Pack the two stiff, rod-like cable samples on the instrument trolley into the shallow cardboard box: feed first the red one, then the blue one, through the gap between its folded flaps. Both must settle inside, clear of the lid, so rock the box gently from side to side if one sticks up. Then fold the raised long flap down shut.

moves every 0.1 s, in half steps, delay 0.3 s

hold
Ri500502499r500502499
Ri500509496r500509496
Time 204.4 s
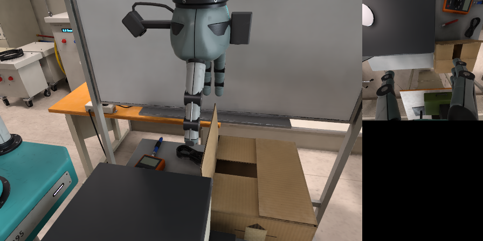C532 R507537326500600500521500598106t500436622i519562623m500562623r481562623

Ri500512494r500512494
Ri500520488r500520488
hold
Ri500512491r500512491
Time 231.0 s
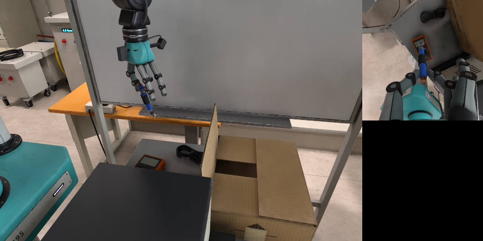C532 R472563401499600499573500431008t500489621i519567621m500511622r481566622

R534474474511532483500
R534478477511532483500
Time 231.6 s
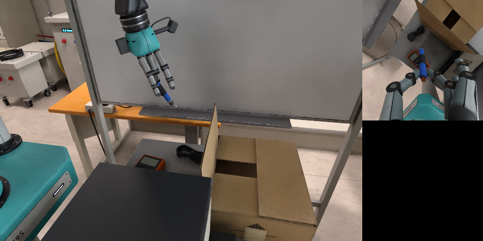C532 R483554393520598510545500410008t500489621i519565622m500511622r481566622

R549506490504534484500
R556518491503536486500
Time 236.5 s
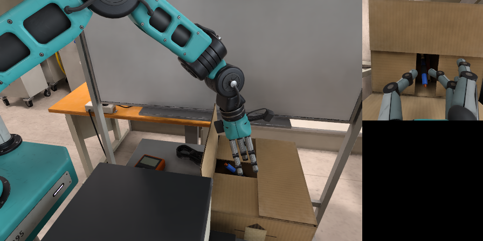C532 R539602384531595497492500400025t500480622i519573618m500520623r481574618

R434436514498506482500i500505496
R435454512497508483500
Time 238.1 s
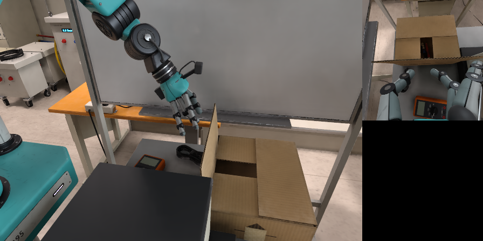C532 R505583394559580488480500402029t500477622i519586609m500521623r481586608

R544540498500500500500
R558516492501500507500
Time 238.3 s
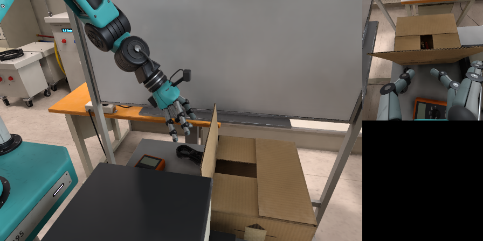C532 R503589394563576487479500402029t500477622i519586609m500521623r481586608

R562498488502500510500
R563494487503500511500
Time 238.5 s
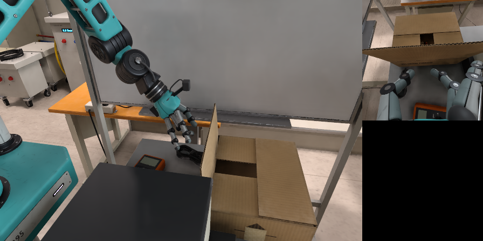C532 R507595394565575486479500402029t500477622i519586609m500521623r481586608

R566500486503500511500
R565510485503500514500
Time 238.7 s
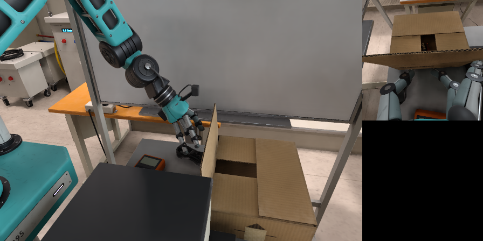C532 R513596393562577486479500402029t500477622i519586609m500521623r481586608

R561520487503500514500
R556528488504500513500
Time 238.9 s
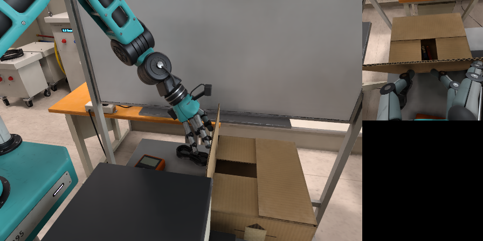C532 R520595392559579487479500402029t500477622i519586609m500521623r481586608

R551534491503498511500
R542536491503500511500
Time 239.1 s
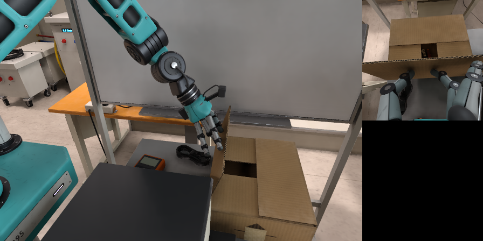C532 R526597391555583488479500402029t500477622i519586609m500521623r481586608

R532536493503500511500
R523532494503500508500
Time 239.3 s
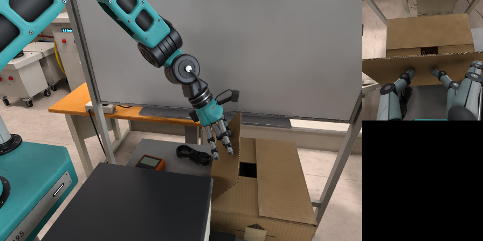C532 R532600389551585489479500402029t500477622i519586609m500521623r481586608

R517530497501500507500
R511526497500500506500
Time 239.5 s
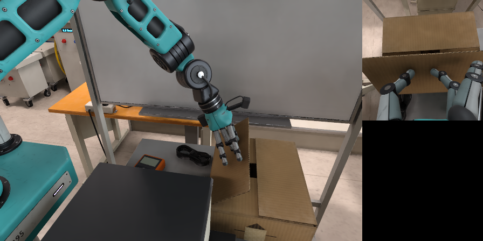C532 R536604389548587489479500402029t500477622i519586609m500521623r481586608

R510522498501500504500
R507518499501500504500
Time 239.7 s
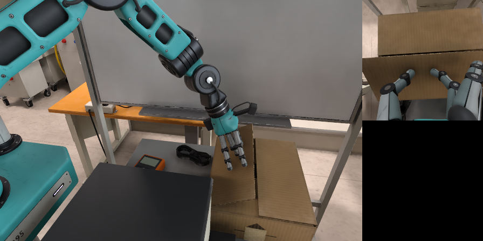C532 R538607388545589490479500402029t500477622i519586609m500521623r481586608

R506518497501500504500
R504516499
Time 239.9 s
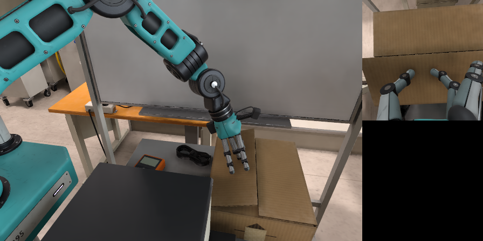C532 R539610388543590490479500402029t500477622i519586609m500521623r481586608

R506514500500500503500
R503514500500500503500
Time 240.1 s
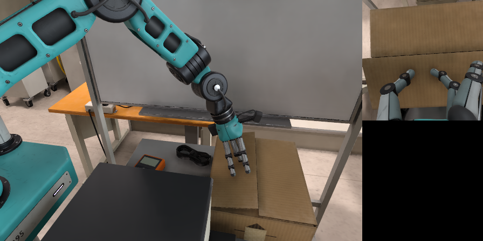C532 R540612388542590491479500402029t500477622i519586609m500521623r481586608

R501512499500500503500
hold
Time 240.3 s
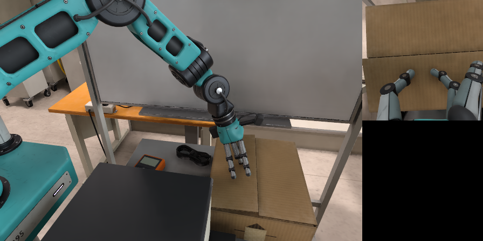C532 R541614388541591491479500402029t500477622i519586609m500521623r481586608

hold
R496480501t500497500m500502500
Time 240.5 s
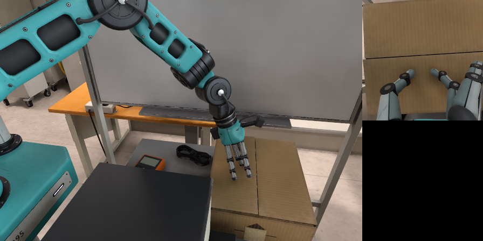C532 R541615387540591491479500402029t500477622i519586609m500521623r481586608

R487456502t500493500m500506500
R476432505501500501500t500490500m500509500
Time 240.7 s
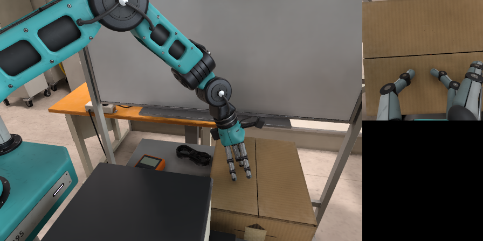C532 R541615388540591491479500402029t500478621i519586609m500521623r481586608

R465422507501500504500t500489500m500511500
R453416510500500506500t500489500m500511500
